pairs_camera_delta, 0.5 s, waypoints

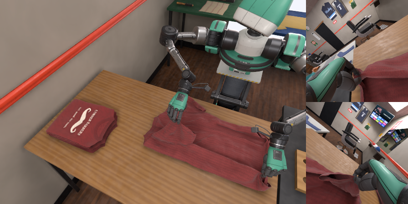R 123 90 950, -12 85 51, -41 42 -81, 0, tips 17 50 121, 23 58 125, 4 55 125, -13 51 122, -27 53 110. L 498 323 865, -6 80 59, 27 -56 78, 0, tips 16 -40 123, 17 -55 125, 7 -45 63, -10 -43 56, -22 -42 51. Base. Camera 1746, -3 -67 -74

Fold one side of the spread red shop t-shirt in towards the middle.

R: position x=+16 y=-2 z=+33 rotation rx=-2.9 ry=-0.6 rz=+0.6 thumb thumb_x=+2 thumb_y=+24 thumb_z=-14 index index_x=-3 index_y=-19 index_z=-8 middle middle_x=+1 middle_y=-9 middle_z=-4 ring ring_x=+0 ring_y=+0 ring_z=+0 little little_x=+0 little_y=+0 little_z=+0 | L: position x=+6 y=-4 z=+12 rotation rx=-2.2 ry=-0.3 rz=+1.4 thumb thumb_x=+4 thumb_y=-32 thumb_z=-17 index index_x=+6 index_y=+31 index_z=-18 middle middle_x=+0 middle_y=+0 middle_z=+0 ring ring_x=+0 ring_y=+1 ring_z=+0 little little_x=+1 little_y=+1 little_z=+1 | base forward=+0 left=+0 turn_left=+0.0
